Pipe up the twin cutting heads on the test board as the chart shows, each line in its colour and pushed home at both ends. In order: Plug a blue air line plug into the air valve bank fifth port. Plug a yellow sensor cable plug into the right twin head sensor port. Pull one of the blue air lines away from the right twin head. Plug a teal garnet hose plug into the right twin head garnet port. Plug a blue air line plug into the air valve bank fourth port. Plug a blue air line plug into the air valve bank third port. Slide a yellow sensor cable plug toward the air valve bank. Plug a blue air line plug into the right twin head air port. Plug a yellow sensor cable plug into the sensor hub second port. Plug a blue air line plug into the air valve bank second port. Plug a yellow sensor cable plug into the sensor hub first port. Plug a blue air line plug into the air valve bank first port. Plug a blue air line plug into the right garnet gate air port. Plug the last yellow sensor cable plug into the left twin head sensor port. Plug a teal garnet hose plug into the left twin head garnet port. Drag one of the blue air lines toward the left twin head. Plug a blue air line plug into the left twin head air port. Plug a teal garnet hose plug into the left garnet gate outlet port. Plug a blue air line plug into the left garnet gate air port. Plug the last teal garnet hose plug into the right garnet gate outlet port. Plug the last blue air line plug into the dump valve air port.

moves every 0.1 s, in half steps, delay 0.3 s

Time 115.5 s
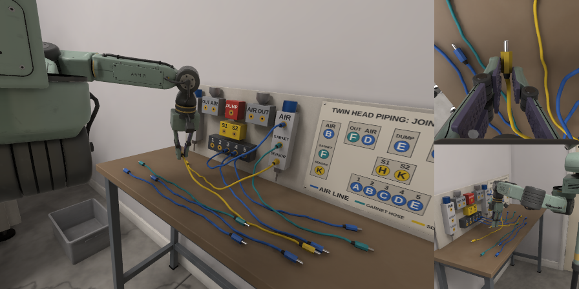C517 R477559417494598519596500529013e392499385

R559452508500566500500
R572462510501566501500e550504531
R580470514501566501500e561504534
R582484522501556499500e564508534
R578500535501542499500e564516534
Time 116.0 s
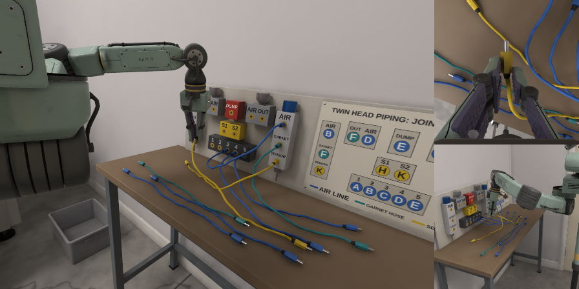C517 R491543419507598519594500465013e400500390

R562514541501526499500e555516528
R541520536e536514519
R520514522
R507508510
hold
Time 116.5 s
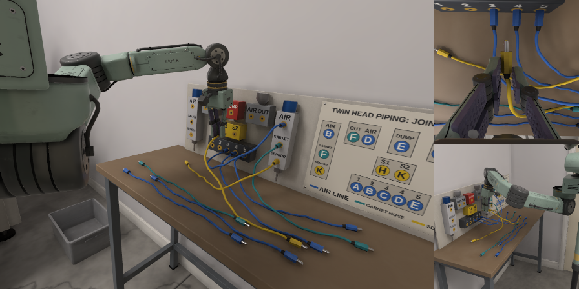C517 R509543427513598516578500437013e415502397

R499500501
hold
R505500506
R513500515499502501500
R520500525497504503500
R523500528
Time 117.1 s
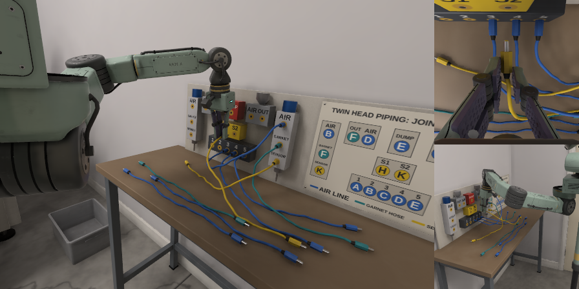C517 R509544428513598516578500437013e415503398

R520500525499502501500
R516500521
R512500513
R509500510
hold
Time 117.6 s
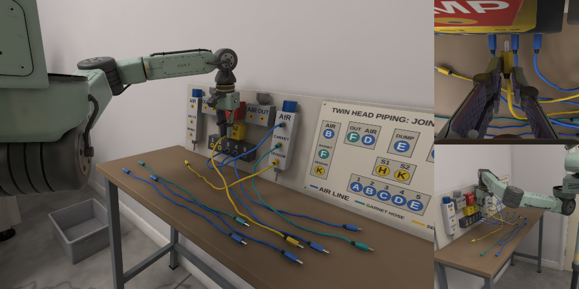C517 R514544434512598514577500436013e422504400

R503500506
hold
hold
hold
R504502507
